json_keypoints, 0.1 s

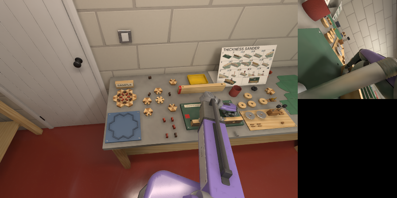R 633 -165 46, -26 -54 -80, 37 -82 44, 0, tips 15 35 121, 16 62 122, 7 32 76, -8 28 69, -16 30 59. Base. Camera 26 196 831, 57 20 -80, 33 -94 0
{"arm": {"points": [663.7, -99.4, 142.0, 629.3, -156.4, 41.6, 636.8, -172.8, 50.4], "thumb": [14.7, 35.1, 121.3], "index": [16.2, 61.9, 122.2], "middle": [6.6, 31.8, 75.9], "ring": [-8.1, 28.5, 69.2], "little": [-16.0, 29.5, 59.4]}, "base": [0.0, 0.0, 0.000]}

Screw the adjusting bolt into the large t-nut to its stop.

{"arm": {"points": [663.2, -99.1, 141.3, 629.0, -156.2, 40.9, 636.5, -172.6, 49.7], "thumb": [16.2, 38.6, 120.3], "index": [16.6, 57.0, 121.2], "middle": [6.6, 31.7, 73.2], "ring": [-8.2, 27.8, 66.2], "little": [-15.8, 29.7, 59.1]}, "base": [-0.2, 0.0, 0.000]}
